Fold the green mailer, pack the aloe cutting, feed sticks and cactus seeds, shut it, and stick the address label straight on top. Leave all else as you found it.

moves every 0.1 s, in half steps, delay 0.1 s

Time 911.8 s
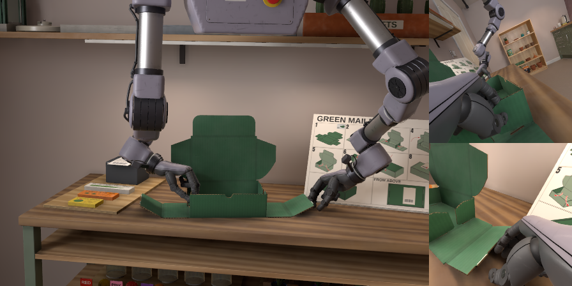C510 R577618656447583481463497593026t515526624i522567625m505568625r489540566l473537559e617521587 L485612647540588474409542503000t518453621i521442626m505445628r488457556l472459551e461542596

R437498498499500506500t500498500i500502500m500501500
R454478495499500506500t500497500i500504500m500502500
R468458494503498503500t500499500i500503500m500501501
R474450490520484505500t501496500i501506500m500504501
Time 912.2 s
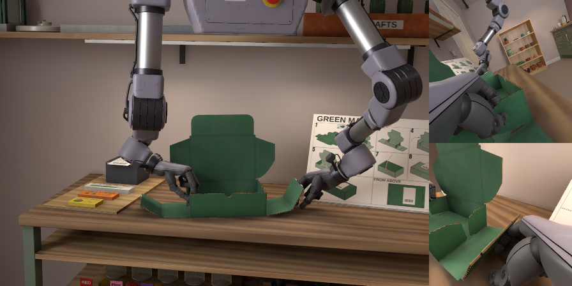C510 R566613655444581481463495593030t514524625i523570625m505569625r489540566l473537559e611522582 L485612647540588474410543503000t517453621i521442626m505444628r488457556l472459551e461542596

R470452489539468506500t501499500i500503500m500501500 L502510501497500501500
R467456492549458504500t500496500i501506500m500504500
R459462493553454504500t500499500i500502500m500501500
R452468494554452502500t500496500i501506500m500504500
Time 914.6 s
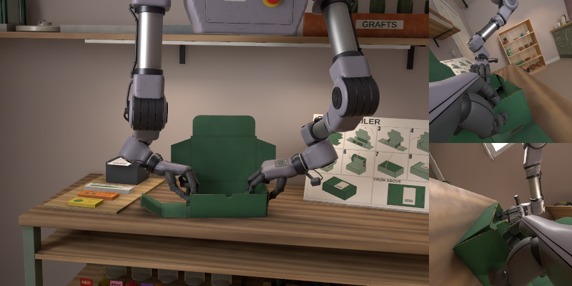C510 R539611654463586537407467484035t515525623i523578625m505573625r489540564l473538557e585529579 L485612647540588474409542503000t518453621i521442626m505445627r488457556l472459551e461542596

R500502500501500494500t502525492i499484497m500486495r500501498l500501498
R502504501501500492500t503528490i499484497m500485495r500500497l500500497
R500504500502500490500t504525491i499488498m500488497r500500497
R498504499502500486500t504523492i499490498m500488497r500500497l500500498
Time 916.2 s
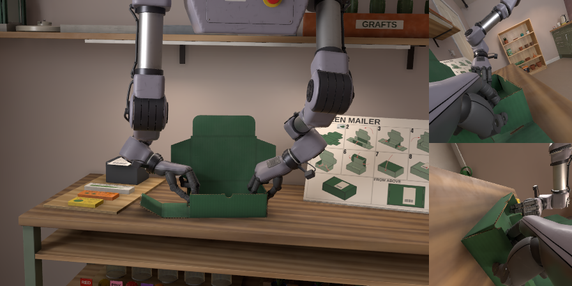C510 R539613654486590541401491486012t515535623i522563624m505561624r489540563l473538557e568527574 L485612647540588474409542503000t517453621i521442626m505445627r488457556l472459551e461542596

R498506504t504528487i499487496m500487494r500500497l500500498
Rr500500497
R495504502501500503500r500500497l500500498
R495506502t504525489r500501497l500501498
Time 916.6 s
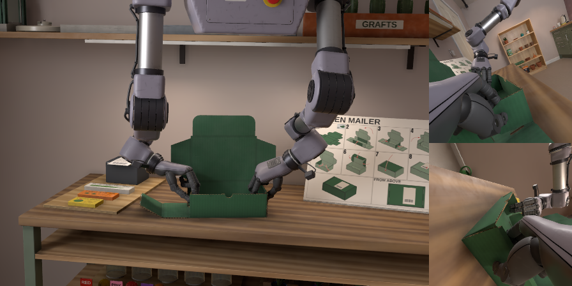C510 R540613655486590541401491486006t514539622i522560624m505559623r489540560l473538555e569527574 L485612647540588474409542503000t517453621i521442626m505445628r488457556l472459551e461542596

R495510502498502504500m500489495l500501498
R495514502r500501498l500501498
R495518502498500504500
R494524504t504518493i499493498m500492497r500501499
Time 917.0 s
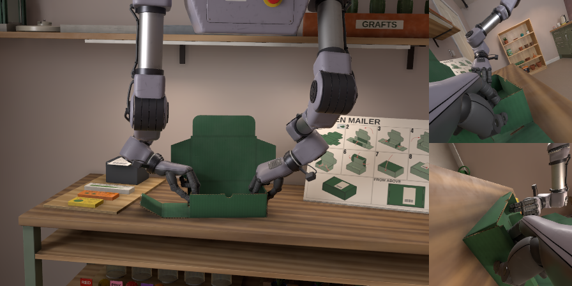C510 R540614655484590541402489487004t513540622i522559623m505558623r488542557l473539552e571527575 L485612647540588474409542503000t517453621i521442626m505445628r488457556l472459551e461542596

R495526502498500504500t502506498i500498499m500498499r500499500
R495530502498500505500t500501500i500501500m500500501r500499501l500500501
Rr500499501
hold
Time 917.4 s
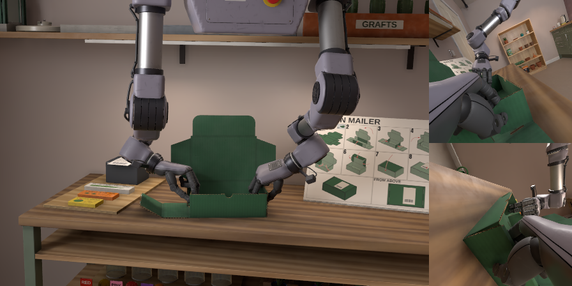C510 R539615655482589541402486486008t512535623i521558623m505558624r488543555l473539553e573528575 L485612647540588474409542503000t517453621i521442626m505445627r488457556l472459551e461542596

Rt501505499i500500501
Rt501506498i500498500
Rt501507498m500500499
Rt501508498r500499503
R499520502496498498500t501509497 Lt501484493i499515495m500514492
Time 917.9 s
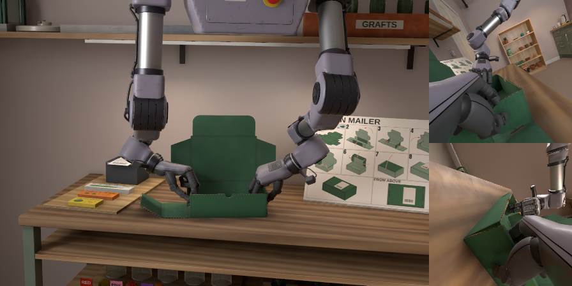C510 R539615655482589541402486486008t512535623i521557623m505558623r488543555l473539553e573528575 L485612647540588474409542503000t517453621i521442626m505445627r488457556l472459551e461542596

R500514500497490492500t502510497r500498503 Lt500494498i500505499m500505498
R498508499499484488500r500498503 L501506498t500501500i500499500m500499500
R498506499498488490500t502510496i500499500r500498504 L502486496
Rt501510496i500498500r500498504 L501460492i500500499m500500499
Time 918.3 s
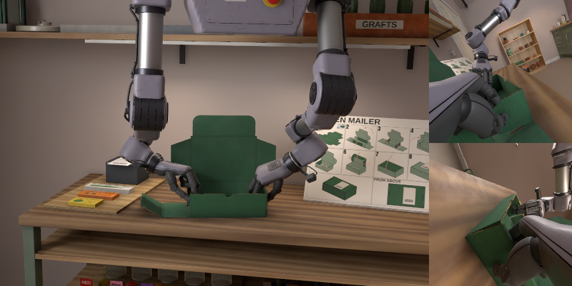C510 R540615655484590541403492479007t513537623i521558624m505558623r488542556l473539553e569528576 L485612647539588474409542503000t517455621i522440626m505443628r488457556l472459551e461542595

Rt501510496 L497434488t500500499m500500499
Rt501510496i500496499 L487428490500494500500t500501499i500498499m500497499
L464450493503472503500t499509501i501494500m500492499r500501503l500501502
Rt501511496i500495498m500499500 L442480498507446510500t499515503i501491500m500489499r500501505l501502505
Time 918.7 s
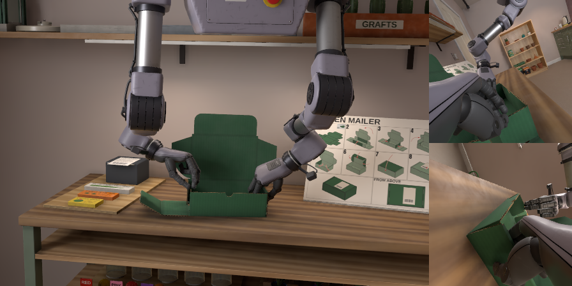C510 R540615655485590540403493478006t513538622i522559624m505559623r488541559l473539553e569528576 L483599645540588476409541499001t517456621i522439625m505441627r488457556l472459551e455539584

L428496499508434510500t499515503i501494500r500501505l501503506
Ri500494498r500500501 L427506502508432510500t499510502i500498500m500496499r500501505l500502506
Rt501512496 L424512503504432511500r500501505
R499508497m500498500r500500501 L427516502499434508500r500501504
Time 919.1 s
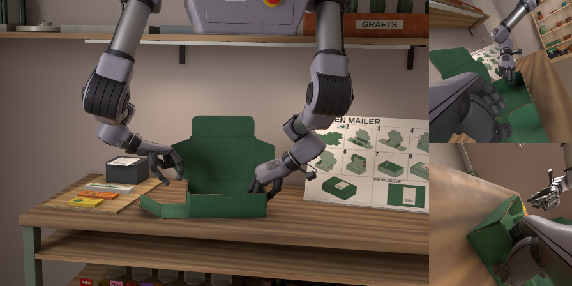C510 R540615655485590540403493478006t513538622i521559624m505558623r488541559l473539553e569528576 L468598646538592499416534457025t516472624i522432625m505432626r489459563l473463558e433526565

Ri499493498r500499500 L428520500483440499500l500500501
Rt501513496 L425526497466444487500
Rt501513495r500500499 L424530499462446483500t500501500
Ri499493497 L429534497460448482500
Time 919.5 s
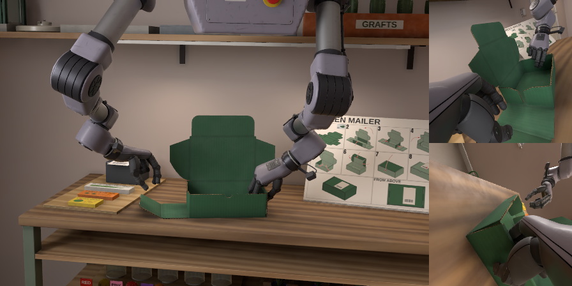C510 R540615655485590540403493478005t513538622i521558624m505558624r488541558l473539553e569528576 L452602646541591499444525421026t515473624i522432625m505432625r489460566l473463559e421518564

Rt501514494 L444544497463454485500
Rt502515494i499492497m500499499 L460554497468460488500
L481556498479474493500
R499508497499500502500 L496548500487488499500
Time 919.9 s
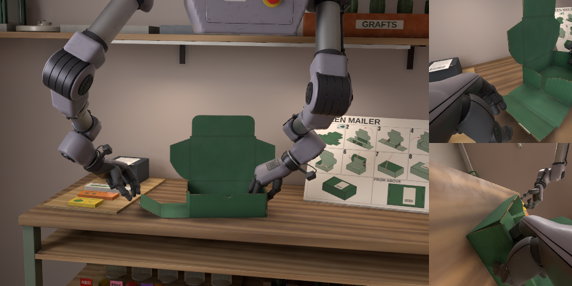C510 R540615655485590540403494478005t513538622i521558624m505558624r488542558l473539553e569528576 L442612646553584492475506403027t515474624i522432625m505432625r489460566l473463559e422521568

Rt502516494i499492497r500499500 L503530499493494501500
hold
Rt502517493i499491496
hold
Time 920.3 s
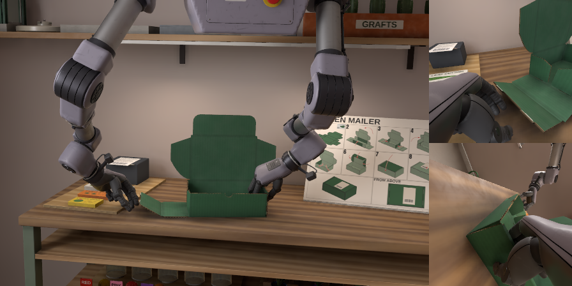C510 R540615655485590540403493478005t513538622i521558624m505558623r488542557l473539553e569528576 L442617646554584490479502402027t515474624i522432625m505432625r489460566l473463559e425524569

Ri499491496 L500500500
hold
Rt502518493i499490496 L513500499501500498500
L538502499500500496500
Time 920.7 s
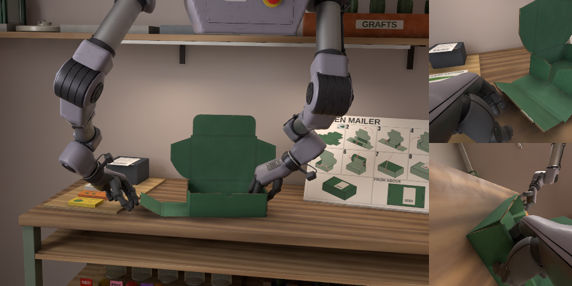C510 R540615655485590540403493478005t513538622i521558624m505558623r488542557l473539553e569528576 L443617646554584491479502402027t515474624i522432625m505432625r489460566l473463559e426524569

L557504499501498494500
L564504500501498494500
Rt502519492i499489496r500499500 L555490499501500494500t500502500i500497500m500498500
L538468497501500494500
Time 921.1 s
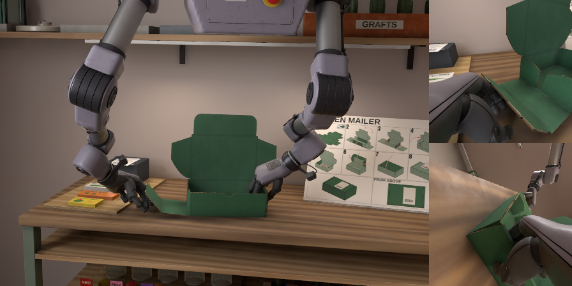C510 R540615655485590540403493478005t513538622i521558624m505558623r488541557l473539553e569528576 L456617646558581491480504402028t515474624i522432625m505432625r489460566l473463559e435527567

L528454495511508496500t500503500i500495500m500497500
Ri499488495 L527452494530524500500t500503500i500495500m500497500
Rr500499501 L533456495545538503500t500503500i501495500m500497500
L539460496549544504500t500504500i501493500m500496500
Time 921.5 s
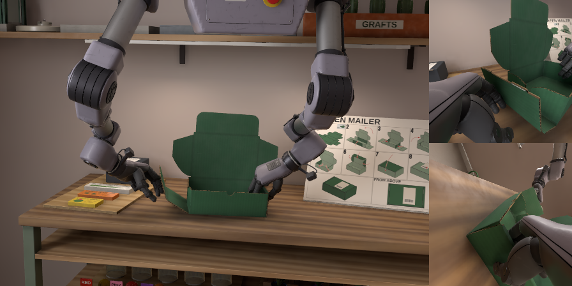C510 R540615655485590540403493478005t513538622i521558624m505558623r488541557l473539553e569528576 L462608645557582497469518407034t515477624i523428625m505428625r489460566l473463559e434524563

Ri499488495 L547464499552548506500
Rt502520492 L552470501555550509500t500505500i501492500m500495500
Ri499487495r500500501 L558478506556550512500
Rt503520492 L564488509554552517500
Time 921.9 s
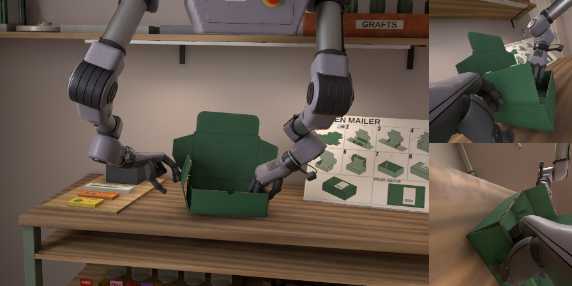C510 R540615655485590540403493478004t513538622i521558624m505558623r488541557l473539553e569528576 L474600646553584513434550444046t515483624i523421625m505423625r489460566l473463559e437526564

L565502512551552523500
Rr500500501 L564512513548552526500i500498500
L552524512533540530500i500499500
L533532510513520534500
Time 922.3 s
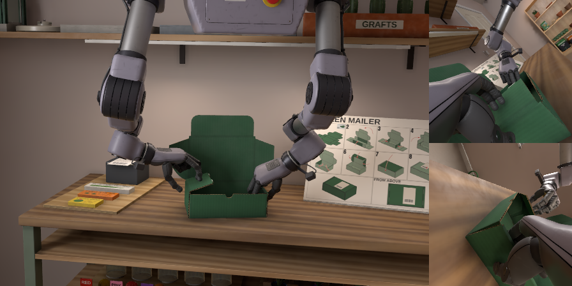C510 R539615655485590540403493478005t513538622i521558624m505558623r488542558l473539553e569528576 L487602650543587525412546489049t515484624i524419625m505422625r489460566l473463559e455533569

Ri499486494 L513532506502504529500t500498500i500503500m500503500
Rm500498499 L499528502504498515500t500500501i500505500
L495526498508498506500t500495500i500502500m500503499
Rr500498500 L493520497510500502500t500493499i500502500m500503499r500500499l500500499
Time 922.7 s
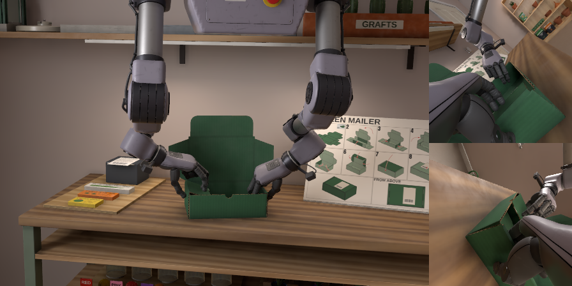C510 R539615655485590540403493478004t513538622i521558624m505558623r488542558l473539553e569528576 L487608650531591528406535493046t515483625i523421625m505424625r489460566l473463559e464534569

L495516496510500502500t500492499i500503500m500504499r500500498l500500498
Rr500498499 L495512496510500502500i500504500
L495508496511500500500i500505500m500504500r500500498
Ri499485493 L495506496511500500500t501496500i500505500m500503500l500499499
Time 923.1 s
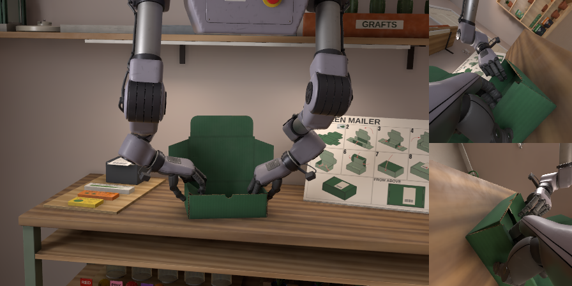C510 R539615655485590540403493478005t513538622i521557624m505558623r488541558l473539553e569528576 L486610650531588536406534496037t515477624i523424625m505428625r489460564l473463557e462533568

Rt503520491 L495506496511500500500m500503500
Rm500498499 L497506497511502500500t501496500i500504500m500503500
L499504497508502501500t500499500i500502500m500501500
Ri499485493 L503500499503500503500t500502500i500500499m500499500l500501500
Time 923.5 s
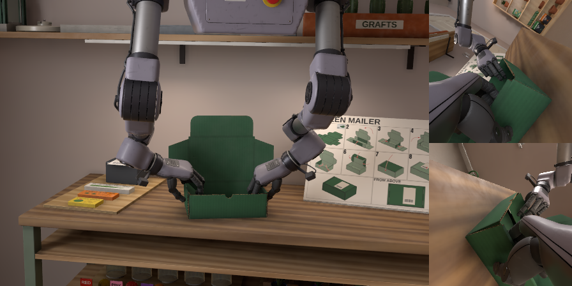C510 R539615655485590540403494478004t513538622i521557624m505558623r488541558l473539553e568528576 L485611650531586542406534499032t515474624i523425625m505429625r489460563l473462557e460533567

Rr500498498 L504500500500500504500t500491498i500506499m500505499r500500502l500501502
Rt503521491m500498499 L504502500500500504500t502479494i499512498m500511497r500499500l500500499
L503504499500500504500t503469489i499516497m500515495r500500497l500500498
Ri499485493m500498499 L503504499500500509500i499513497r500500497
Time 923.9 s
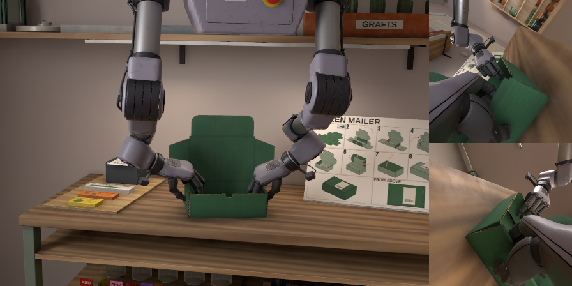C510 R539615655485590540403494478004t513538622i521557623m505558623r488541557l473539553e569528576 L485611650527586542405530499019t515468622i522432624m505435624r489459563l473462556e462532566

Rr500499499 L504504500501500513500t504474490i499511497m500512495r500500497l500500498
L506506501500500515500t504476491i499512497m500512495r500500497l500500498
Rt503522490 L506508501500500520500l500499498
L506510501499500526500m500511496r500499497l500499498
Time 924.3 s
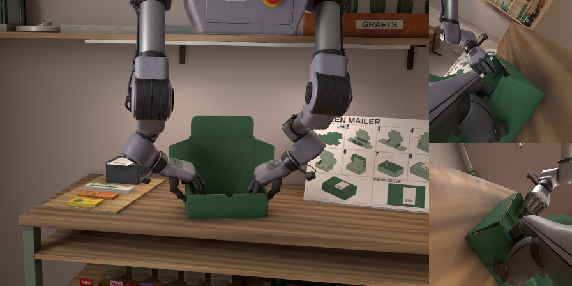C510 R539615655485590540403494478004t512537622i521557623m505557623r488541557l473539553e568528576 L485612650517589542402519500015t515465622i522434624m505437623r489460559l473462554e469531566

Rt504523490 L506510501499498522500l500499498
Rr500499500 L506508501500498511500
Li500507498m500508497r500499499l500499499
Rm500499500
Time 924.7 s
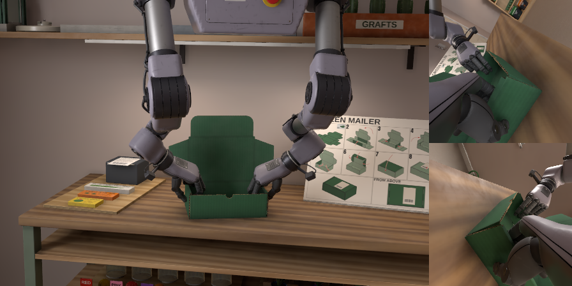C510 R539615655485590540403494478004t513538622i521557623m505558623r488541557l473539553e568528576 L485613650507590542400509499011t514464622i522437623m505439623r488458557l473461552e476530566

Rt504524490
L503504497500496500500t502488496i500504499m500504498
L503500488500488500500t500501500i500501500m500501500
Rt504524489r500499500 L505500485498486499500t502495500i500499501m500501501r500502509l501502507
L502502490t503482494i500506499m500507498r500502506l500501505
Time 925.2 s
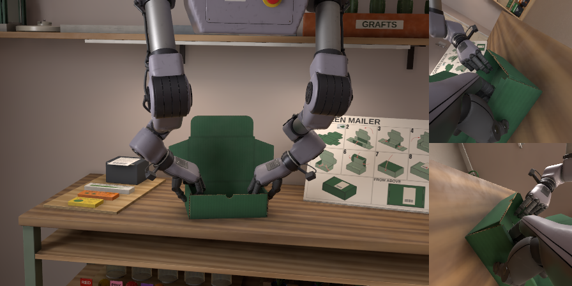C510 R540615655485590540403494478004t513538622i521557623m505558623r488541557l473539553e569528576 L485613648505590543401509494013t514465622i522436624m505438623r488458556l472460552e478528563

Rt504524489r500499500 L499504497501498498500t505471488i499511497m500512495r500500502l500500502
Rr500500501 Lr500500497l500500498
Rt504525489r500500501 L501504498i499512496m500513494r500500497l500500498
Rr500500501 L503504499499500497500m500514494r500499497l500499498
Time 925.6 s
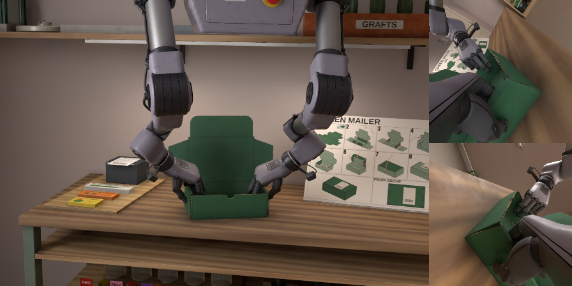C510 R540615655485590540403494478004t512538622i521557623m505558624r488541557l473539553e569528576 L485613648505590543401509492009t513462622i522437624m505439624r489459560l473462555e477528563

Rt505525489 L503508499r500499497l500499498
Rr500499500 L503512499499500497500l500499498
L503516497r500499498l500499498
Rt505525488 L503522497499500497500
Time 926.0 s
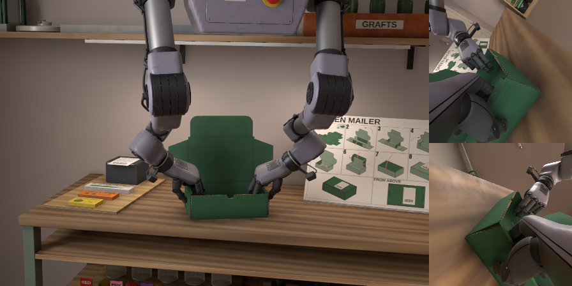C510 R540615655485590540403493478004t513538622i521557623m505558624r488541557l473539553e569528576 L484614648506590543401511492007t513461622i522438624m505440623r488458557l472461552e475529563

L505524498500500496500t505480492i499507498m500509497r500499499
L503528497498500495500t505484494i500505499m500507498l500500499
Ri499484494m500498499r500499501 L503530497498500495500t504486495i500503499m500505498
Lt504488496i500501500m500503499
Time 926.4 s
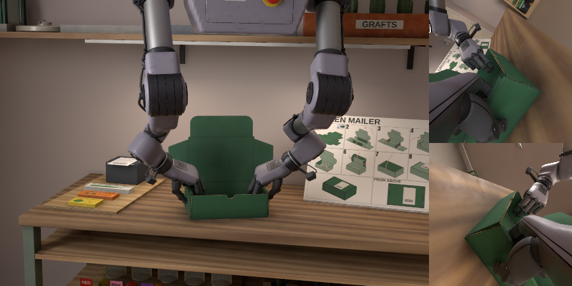C510 R540615655485590540403493478004t513538622i521557623m505558624r488541557l473539553e569528576 L484614648508589544401513492005t513461622i522441623m505442623r488456556l472460551e474529563

Lt504490498i500498501m500501500
Rt505526488i499484493 Lt503492498i500497501m500500501
Lt503493498i500497501m500499500
Ri499484492 Lt503494498i500497500m500498500
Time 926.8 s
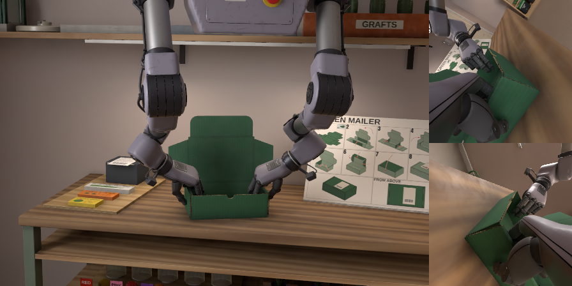C510 R540615655485590540403493478004t513538622i521557624m505558624r488541557l473539553e569528576 L485615648508589544401513492008t513464623i522440624m505442623r488456556l472460551e474529563

Rt505526487 Lt502495499i500497501
Lt502504501i500500501m500497502r500503508l501502506
Lr501504510
Rm500498498 Lt502504501r501503511
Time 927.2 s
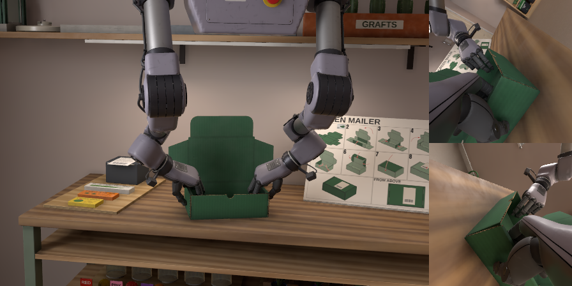C510 R540615655485590540403493478004t513538622i521557624m505558624r488541557l473539553e569528576 L485615648508589544401513492013t514466624i522437625m505439624r488458556l473461553e473529563

Lt501502501r500502511l500501505
R499500497497500503500t505525487i499485492m500499499 L501522498t500498500i500501500m500501500r500500509
R502478496496500509500t505522488i499489493m500503499 L503518497496498505500i500500501r500499506l500500502
R505450494495502515500t505520489i499491494m500505500 L506516496495496506500t500491498i500503500m500504499r500499504l500499499
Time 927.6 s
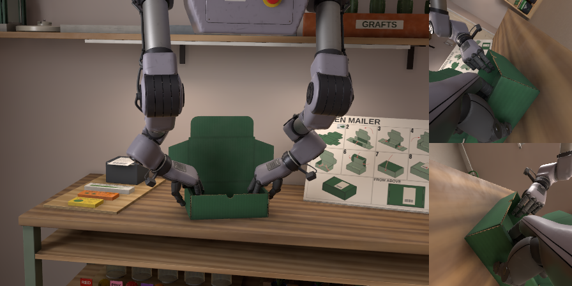C510 R540614655484590540403492478004t513538622i521557624m505558623r488541558l473539553e571528576 L484615648509589545401514492014t516468625i522438625m505439625r489461561l473463560e473529562

R509424491495502522500t505519489i499492494m500506500 L510512493495496506500t501486496i500506498m500506498r500498500l500500497
R517412492496502524500i499492495 L510508493494498508500t500501500i500501499m500500501r500499504l500500501
R536418494495502520500t503514491i499491495m500502500r500500499 L509504495497496507500i500500501m500499501r500500506
R545432498496502514500t502511494m500499500 L496500500499498508500t499507501i500502500r500500506l500500502
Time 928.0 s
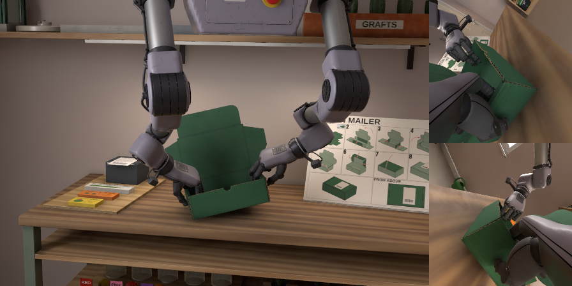C510 R542598653472588537404477481005t515545617i522564623m505567624r488541558l473539553e585523570 L486615647504590543401510489011t516462623i522436626m505437626r489460563l473463559e479528562

R544450500499500508500t501505497m500496499 L473502506499506506500t499503501i499510499m500507498r500500502
R539464502t500500501i498482495m500492498 L447508516499514506500m500516495
R525478503t498488506i498477493m500486495 L424510523499520506500i498523497
R516486503t497484508i497469492m500480493 L410514525499522508500t500499500i497533496m500531493
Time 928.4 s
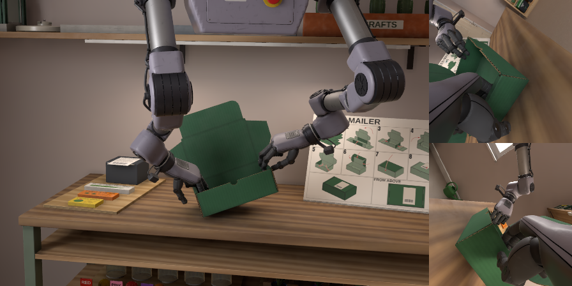C510 R548590653469588536405474483013t516551614i523578626m505580628r488541558l473539553e596520570 L483613648508590543401511495041t515467624i524409628m505412630r489460567l473462560e471530564

R498500499500500500500t498481507i497466491m500477492r500500502l500499501 L501500498500500500500i496541495m500537492
Rt500484505i496458491m500471491r500499505l500499504 L520502489i496545495m500543490
R523494493498496504500t501488503i497467489m500476490r500499506l500499504 Li496542491m500539488
R502500501501498503500m500478490r500499505l500499504 Li497540489m500537486
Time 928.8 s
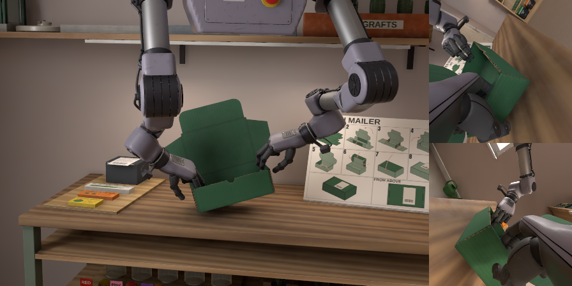C510 R548590652471589536405475483029t514530623i523572626m505576627r489540561l473538556e593520569 L486611649512589543401515496030t515466624i523420628m505422629r489460567l473462560e472530563

Rt501496501m500478490r500500503l500500503 Li496542486m500538483
Rm500478490r500500502l500500502 L484514497i496543484m500539481
Ri497470489m500477489 Li497542483m500539480
Rm500476488r500500501
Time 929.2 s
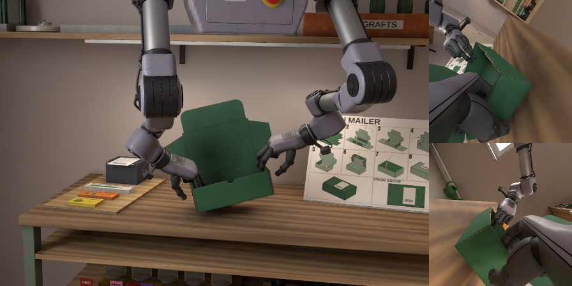C510 R546591652470588536405475483034t515525624i523572626m505575627r489540565l473538559e591521569 L485610649513589543401516496022t515466624i523428628m505430628r489460565l473462560e472530564

Rm500475488 Li497539483m500536480
Rm500474487 Lm500535479
Ri497468488m500473486
R519490502 Lr500500503
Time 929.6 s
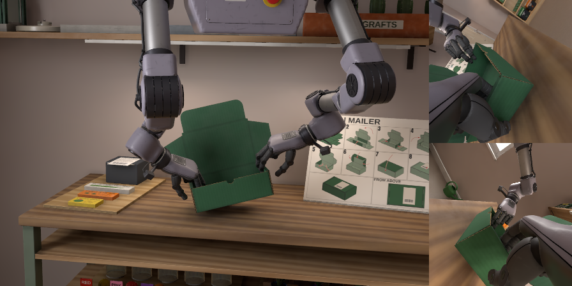C510 R545591652470588536405475483034t515525624i523573626m505575627r489540566l473538559e591521569 L485610649513589543401516497020t515466624i522431627m505432628r489460564l473462560e472530564

R521494503t500501500i499486496m500487494 Lm500534480
R523504502t500503500i499493499m500492497 L474518499r500499504
R528516502t501508498i499491498m500490496r500500498l500500498 L476524500r500499504
R529532500t501514496i499483497m500482495r500500497 L478526499
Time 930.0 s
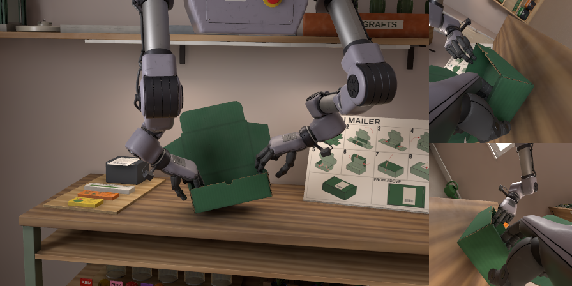C510 R546594653470588536405475483042t515528624i524584626m505585628r489540566l473538559e592521571 L484612649512589543401515497015t515466624i522435626m505436627r489460564l473462560e472530564

R530540500t501514496i498477497m500477494r500500497l500500497 L480526500r500499505
R530542500m500477494r500500497 L482526501r500499505
R528538502t500504499r500500497l500500498 L481524503r500500505
R526530501t500501500r500500497l500500498 L479522502
